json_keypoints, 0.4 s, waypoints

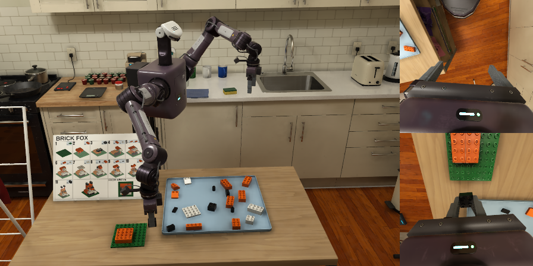R 286 -741 82, 0 0 -100, -45 89 0, 30. L 498 117 355, 0 0 -100, 0 100 0, 110. Base. Camera 813 -1708 993, -29 85 -44, 95 31 -2
{"right": {"points": [285.6, -740.7, 202.3, 297.0, -763.7, 82.4, 274.4, -718.7, 82.1]}, "left": {"points": [498.0, 117.1, 474.7, 497.8, 182.3, 354.8, 497.7, 52.3, 354.6]}, "base": [0.0, 0.0, 0.000]}

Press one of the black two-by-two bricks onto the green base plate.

{"right": {"points": [239.6, -778.0, 178.5, 243.3, -788.2, 58.6, 235.9, -769.6, 58.4]}, "left": {"points": [498.5, 117.2, 474.5, 498.2, 182.6, 354.7, 498.2, 52.6, 354.3]}, "base": [-0.1, 0.0, 0.000]}
